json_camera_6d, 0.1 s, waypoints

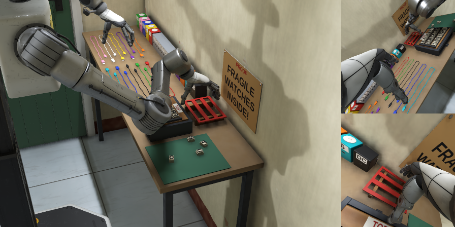R 116 -61 1821, -1 83 55, 94 -18 29, 104, tips 7 -22 127, 25 125 127, 7 125 128, -11 126 124. L -236 -314 1925, 0 83 56, -100 -5 7, 104, tips 9 10 133, 25 -112 135, 6 -113 135, -11 -113 131. Base. Camera 1048, 0 -83 -56
{"right": {"position": [0.116, -0.061, 1.821], "rotation": [-0.343, -0.521, 0.782, 0.939, -0.183, 0.290], "gripper": 0.104, "thumb": [0.007, -0.022, 0.127], "index": [0.025, 0.125, 0.127], "middle": [0.007, 0.125, 0.128], "ring": [-0.011, 0.126, 0.124]}, "left": {"position": [-0.236, -0.314, 1.925], "rotation": [-0.083, 0.553, -0.829, -0.997, -0.046, 0.069], "gripper": 0.104, "thumb": [0.009, 0.010, 0.133], "index": [0.025, -0.112, 0.135], "middle": [0.006, -0.113, 0.135], "ring": [-0.011, -0.113, 0.131]}, "base": [0.000, 0.000, 0.000]}

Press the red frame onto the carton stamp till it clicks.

{"right": {"position": [0.133, -0.047, 1.846], "rotation": [-0.342, -0.523, 0.781, 0.940, -0.184, 0.289], "gripper": 0.104, "thumb": [0.007, -0.023, 0.126], "index": [0.025, 0.125, 0.127], "middle": [0.006, 0.125, 0.128], "ring": [-0.011, 0.126, 0.124]}, "left": {"position": [-0.237, -0.314, 1.925], "rotation": [-0.074, 0.553, -0.830, -0.997, -0.042, 0.062], "gripper": 0.104, "thumb": [0.009, 0.010, 0.133], "index": [0.025, -0.112, 0.135], "middle": [0.006, -0.113, 0.135], "ring": [-0.011, -0.113, 0.131]}, "base": [0.000, 0.000, 0.000]}
